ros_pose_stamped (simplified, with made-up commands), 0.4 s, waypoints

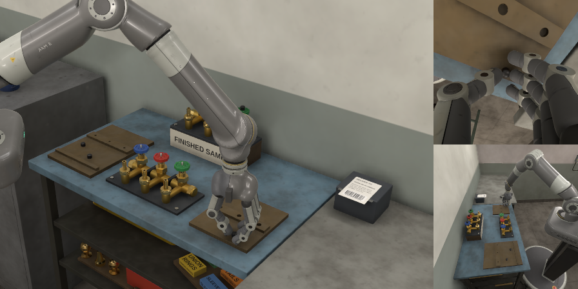R 662 -161 42, 3 -1 -100, 88 -48 3, 10, tips 0 -17 175, 30 11 177, 0 16 178, -30 12 177. Base. Camera 324 -1283 917, 22 85 -48, 97 -24 2
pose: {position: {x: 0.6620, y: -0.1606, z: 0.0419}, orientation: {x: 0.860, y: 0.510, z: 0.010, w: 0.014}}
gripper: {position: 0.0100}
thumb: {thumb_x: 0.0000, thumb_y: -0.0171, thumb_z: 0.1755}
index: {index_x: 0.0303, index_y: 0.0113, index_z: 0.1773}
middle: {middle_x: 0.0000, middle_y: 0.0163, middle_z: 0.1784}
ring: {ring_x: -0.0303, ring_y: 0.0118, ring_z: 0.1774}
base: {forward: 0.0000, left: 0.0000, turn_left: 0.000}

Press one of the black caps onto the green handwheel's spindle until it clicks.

pose: {position: {x: 0.6585, y: -0.1497, z: 0.0728}, orientation: {x: 0.860, y: 0.510, z: 0.010, w: 0.014}}
gripper: {position: 0.0000}
thumb: {thumb_x: 0.0000, thumb_y: -0.0143, thumb_z: 0.1748}
index: {index_x: 0.0303, index_y: 0.0116, index_z: 0.1773}
middle: {middle_x: 0.0000, middle_y: 0.0121, middle_z: 0.1774}
ring: {ring_x: -0.0303, ring_y: 0.0120, ring_z: 0.1775}
base: {forward: -0.0001, left: 0.0000, turn_left: 0.000}
